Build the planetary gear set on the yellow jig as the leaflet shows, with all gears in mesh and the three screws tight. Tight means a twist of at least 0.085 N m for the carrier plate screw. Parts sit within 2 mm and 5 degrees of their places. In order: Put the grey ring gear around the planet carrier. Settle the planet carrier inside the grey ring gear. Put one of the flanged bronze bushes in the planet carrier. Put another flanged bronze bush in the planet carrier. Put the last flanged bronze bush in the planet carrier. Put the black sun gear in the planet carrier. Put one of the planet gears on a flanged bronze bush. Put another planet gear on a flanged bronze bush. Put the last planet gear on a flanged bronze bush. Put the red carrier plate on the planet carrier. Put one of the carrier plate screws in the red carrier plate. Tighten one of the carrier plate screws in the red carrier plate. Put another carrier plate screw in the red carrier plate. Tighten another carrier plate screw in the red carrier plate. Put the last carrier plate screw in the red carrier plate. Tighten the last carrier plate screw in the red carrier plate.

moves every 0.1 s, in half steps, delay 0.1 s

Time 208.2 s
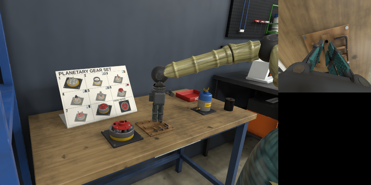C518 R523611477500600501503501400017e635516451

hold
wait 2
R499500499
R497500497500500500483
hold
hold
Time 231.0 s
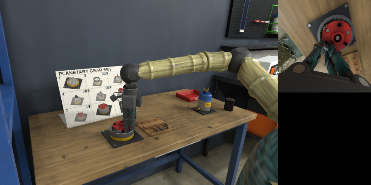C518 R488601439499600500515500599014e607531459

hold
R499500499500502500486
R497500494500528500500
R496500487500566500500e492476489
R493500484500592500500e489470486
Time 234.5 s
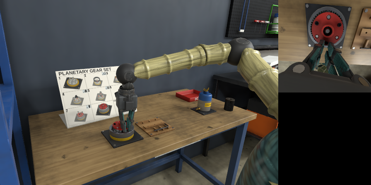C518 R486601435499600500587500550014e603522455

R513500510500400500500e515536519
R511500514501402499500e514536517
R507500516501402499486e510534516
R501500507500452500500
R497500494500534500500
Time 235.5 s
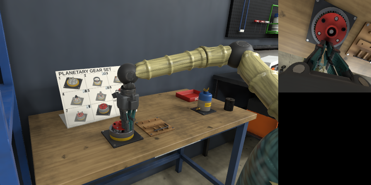C518 R486601435500600501586500550008e604523456

R482500496500604500500e478462477
R480500500500604500510e478462474
R492500500501550501506e490482487
R507502499501464501500
R517502500500410500500e522534523
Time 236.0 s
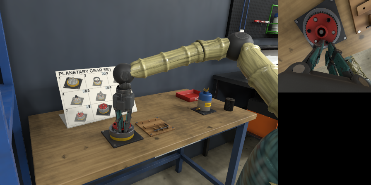C518 R482601434500600501599500485014e598515450

R518500504500396500500e524540524
R517500506500396500500e522538523
R515500507500398500500e521538521
R511498511500400500500e517538520
R511500514501402499500e514536517
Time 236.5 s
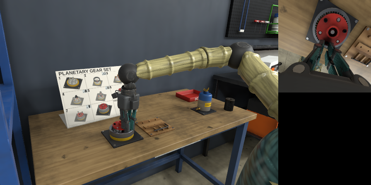C518 R487601436499600500569501573014e604524456

R507500516501402499486e510534516
R503500506500454500500e504516507
R497500494500534500500
R492500486500584500500e487468484
R489500486500600500500e485468484
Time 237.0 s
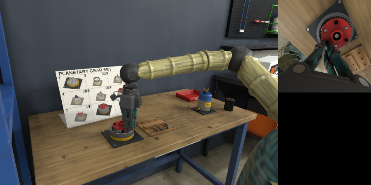C518 R488601437499600500545500589009e606529458

R486500486500602500500e483466483
R485500490499602501500e480464480
R482500493499604501500e479462479
R482500496500604500500e478462477
R480500500501602501510e479462476
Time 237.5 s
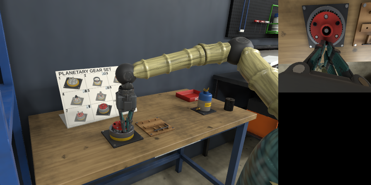C518 R484601434500600500599500512009e601519453

R492500500501548501505
R506500500500464500500
R516500502500412500500e522534523
R520500503500396500500e525542526
R518500504500396500500e522540523
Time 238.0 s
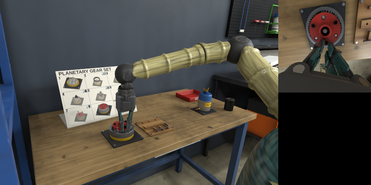C518 R485601435499600500595500532014e602521454

R515500507500398500500e520536520
R511500511500400500500e515534519
R511500514501402499500e514534517
R507500516501402499486e511532514
R501500507500454500500e504516507
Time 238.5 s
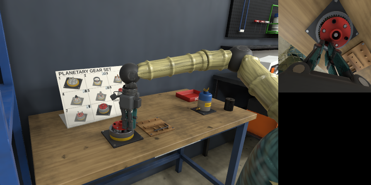C518 R488601437499600501537500593014e606528458

R497500494500534500500
R492500486500584500500e490472487
R490500484500600500500e485470484
R487500487499602501500e482466481
R485500490499604501500e480462480
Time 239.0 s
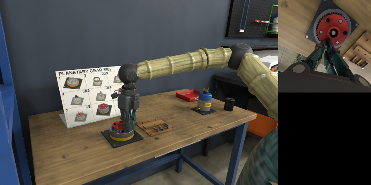C518 R486601435499600500581500559008e604524456

R482500493500604500500e479462479
R482500496500602500500e478464477
R480500500500604500500e479462476
R486500500501576501500e485472481
R494500500501532501500
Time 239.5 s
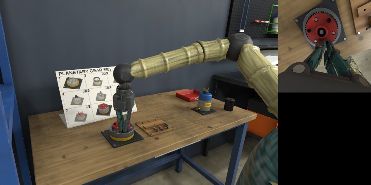C518 R482601434500600500597500476008e599516451

hold
hold
R507500499500456500510
R514500497500412500506e521532521
R518502502500398500500e524542527
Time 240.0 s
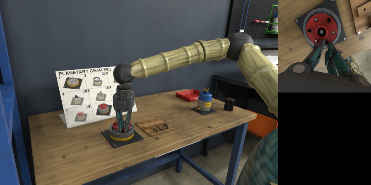C518 R483601434499600501600501491018e599515450

R518502504500396500500e524540524
R517500506501398499500e521538521
R514500509501400499500e515536519
R513500513499400499500e514534517
R508500514500400500500e513534516
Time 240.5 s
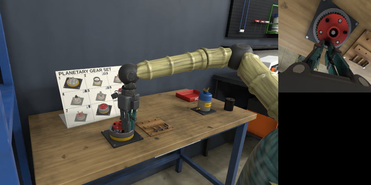C518 R487601436499600500563500578014e605526457

R505500514500416500486e510530513
R501502501500486500500e500506503
R494500489500560500500
R490500484500594500500e485466484
R489500486500600500500e483468483
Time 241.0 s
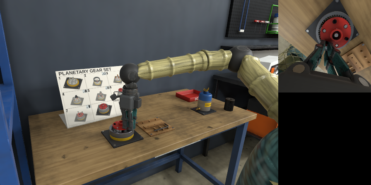C518 R488601437499600500552500585009e606529458

R486500489500600500500e482466481
R483500491500602500500e479466481
R480498494500604500500e479464479
R482498498499602501500e479462476
R484498501500588503510e485466479
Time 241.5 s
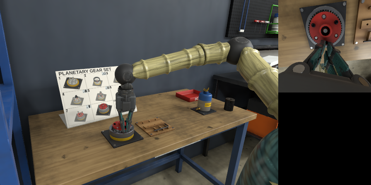C518 R483601434500600500600500504009e601519453

R497500500501516501505e497494497
R510500499503438500500
R518502502500402500500e522536523
R520500503500396500500e525542526
R517500506500398500500e522540523
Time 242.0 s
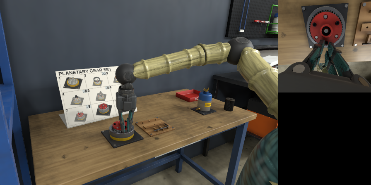C518 R485601434499600500595501530014e601519453

R513500510501398499500e518536519
R511500514501400499500e514536517
R508502514500402500500e513534516
R507500513500416500486e510528513
R501500501500484500500e500506503
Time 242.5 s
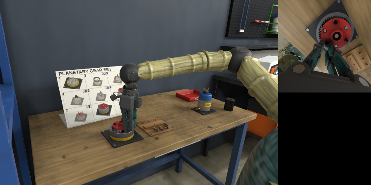C518 R488602438499600500532500595014e606530459

R494498489500560500500
R490498484500594500500e486464483
R489498486500600500500e485468484
R486498489500602500500e480468483
R483498491499602501500e480464480
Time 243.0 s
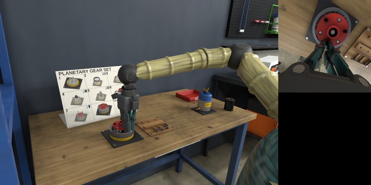C518 R486602435500600500580500560009e604525457

R482498496499602501500e480462477
R480498497501604501500e478462477
R483498500501590501510e482468479
R497498500501516501505e499494496
R511498500501436501500
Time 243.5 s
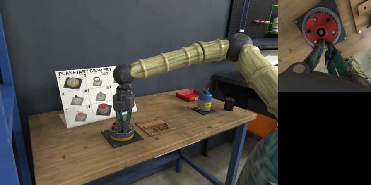C518 R482602434500600500598500478018e599516451

R518500502500402500500e522534523
R518500504501396499500e521540524
R517502506501396499500e522540523
R514502509500400500500e518536519
R513500513500402500500e517534517
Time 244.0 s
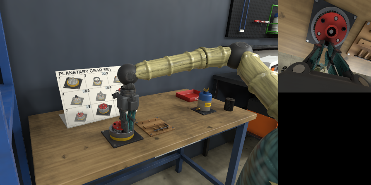C518 R487602435499600501577500564014e604524456

R508500514500400500500e513534516
R504500513501414499486e508526511
R500500503500486500500e501504501
R496498490500560500500
R492498486500594500500e486468486
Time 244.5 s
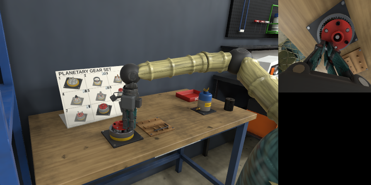C518 R488602437499600500536500593009e607531459

R489498486500600500500e486470486
R485498487500602500500e482466481
R485498490500602500500e480464480
R482498493499602501500e479462479
R480498497500604503500e480462477
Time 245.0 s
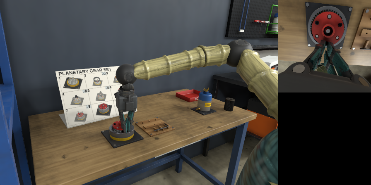C518 R484602434500600500597500525009e602522455

R483498500501590501510e482468479
R497498500501516501505e499494496
R510498499501436501500
R520500503500402500500e524536524
R520500503500396500500e525542526
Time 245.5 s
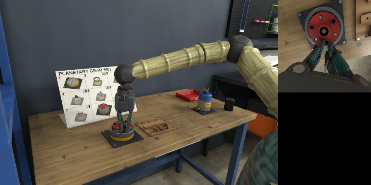C518 R484601434499600500599501511014e600518452

R517502506500396500500e521538521
R514500509501400499500e518536519
R511498511501402499500e514534517
R508502514500400500500e513534516
R505500514500414500486e510528513
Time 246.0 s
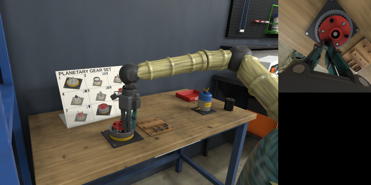C518 R488601437499600501547500588014e606528458

R500500503500486500500e500508503
R494500489500560500500
R490500484500594500500e487466484
R489500486500600500500e483466483
R486500489500602500500e482466481
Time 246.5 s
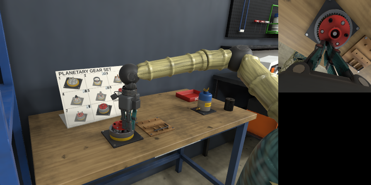C518 R487602436499600500567500574009e605528458

R483498491499602501500e480464480
R483498494499602501500e479464479
R480498497500604500500e476464478
R483498500501590501510e480468480
R497498500501516501505e499492496
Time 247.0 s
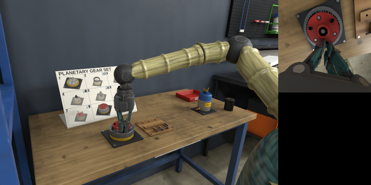C518 R482602434500600500598500479009e599517451

R511498500500436500500
R518498502500402500500e521534521
R517502503500396500500e524540524
R517502506500398500500e521540521
R514500509500400500500e518536519
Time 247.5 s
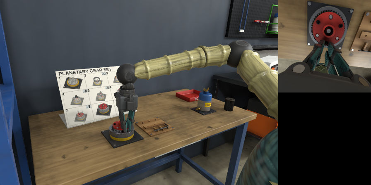C518 R486601435499600500588501548014e603523455

R513500513501400499500e517534517
R508500514501400499500e513534516
R505500514500408500500e510530513
R503500509500444500500e506518509
R500500503500480500500
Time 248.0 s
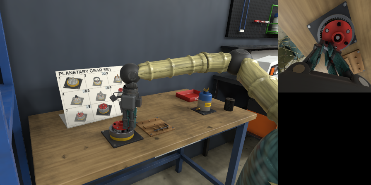C518 R488601438499600500518500598014e607532460

hold
hold
R499500493500544500486
R496500484500586500500e490472487
R490498481500598500500e486470486
